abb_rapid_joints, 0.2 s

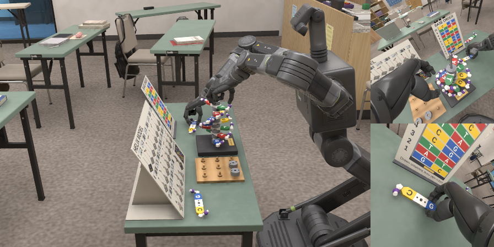R joints 111 53 -122 108 48 -55 84, 557 -272 15, 0 0 -100, 98 -18 0, 23, tips 14 27 125, 24 65 126, 7 65 126, -10 41 66, -22 39 59. L joints 143 41 -113 125 86 -51 86, 442 50 250, -5 -31 -95, -99 17 0, 44, tips 15 -17 124, 24 -76 125, 6 -76 125, -10 -41 64, -21 -39 58. Torso joints 177. Base. Camera 553 1537 821, 2 -91 -41, -100 -1 -3
T_ROB_R: MoveAbsJ [110.6,53.1,-122.2,107.5,47.9,-54.6,84.2], vmax, fine, tool0;
T_ROB_R: g_MoveTo 23.4;
T_ROB_R: Set_thumb [14.3,26.9,125.1];
T_ROB_R: Set_index [24.0,65.4,125.8];
T_ROB_R: Set_middle [6.7,65.1,126.1];
T_ROB_R: Set_ring [-9.9,40.7,66.1];
T_ROB_R: Set_little [-21.5,38.8,59.4];
T_ROB_L: MoveAbsJ [143.3,41.4,-113.5,125.3,86.5,-51.2,85.5], vmax, fine, tool0;
T_ROB_L: g_MoveTo 43.8;
T_ROB_L: Set_thumb [14.5,-17.1,124.3];
T_ROB_L: Set_index [24.2,-75.6,125.0];
T_ROB_L: Set_middle [6.2,-76.4,125.4];
T_ROB_L: Set_ring [-10.0,-40.6,64.1];
T_ROB_L: Set_little [-21.4,-39.4,57.7];
Set_torso [177.1];
Set_base [0.0,0.0,0.0];

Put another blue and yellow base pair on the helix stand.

T_ROB_R: MoveAbsJ [111.0,53.4,-122.1,107.9,47.9,-54.9,84.2], vmax, fine, tool0;
T_ROB_R: g_MoveTo 6.3;
T_ROB_R: Set_thumb [16.8,48.5,118.1];
T_ROB_R: Set_index [22.9,56.8,123.3];
T_ROB_R: Set_middle [5.6,55.5,122.1];
T_ROB_R: Set_ring [-9.9,40.7,63.1];
T_ROB_R: Set_little [-20.5,38.8,56.4];
T_ROB_L: MoveAbsJ [142.4,47.6,-115.7,127.3,88.7,-47.4,73.5], vmax, fine, tool0;
T_ROB_L: g_MoveTo 44.3;
T_ROB_L: Set_thumb [14.7,-17.1,124.3];
T_ROB_L: Set_index [24.2,-76.6,125.0];
T_ROB_L: Set_middle [6.7,-76.3,125.4];
T_ROB_L: Set_ring [-10.0,-40.3,65.8];
T_ROB_L: Set_little [-21.2,-39.2,59.3];
Set_torso [174.2];
Set_base [0.2,-0.1,0.0];
